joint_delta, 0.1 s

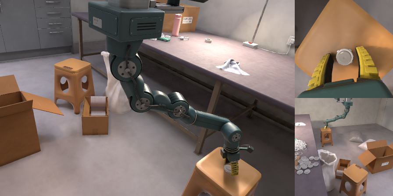R joints 29 26 36 11 -3 -56 8, 454 -335 463, 23 -18 -96, -60 -80 0, 62. Torso joints 24. Base. Camera -420 -549 1243, 62 61 -50, 74 -66 11

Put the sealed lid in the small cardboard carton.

R500504492499499505501499 B500500500
